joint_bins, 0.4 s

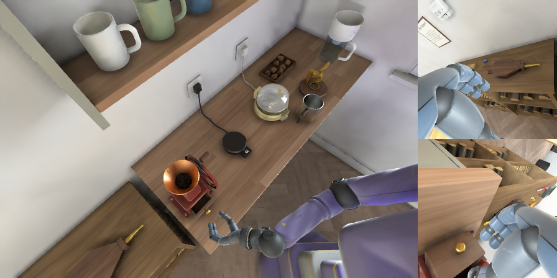R joints 17 10 -30 88 -32 -58 -46, 549 -233 83, 56 -78 -27, 63 62 -46, 38, tips 16 13 106, 26 67 106, 7 67 106. L joints 74 -2 -55 84 29 -106 58, 529 -29 363, 0 0 -100, -100 0 0, 83, tips 17 11 104, 26 -92 107, 7 -92 107. Torso joints 530. Camera 537 -139 857, 4 -48 -88, -100 2 -5

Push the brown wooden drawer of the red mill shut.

128 128 129 132 129 126 125 118 128 128 128 128 128 128 128 128 128 119 120 144 130 110 119 115 255 128 128 128 128 128 128 128 128 128 119
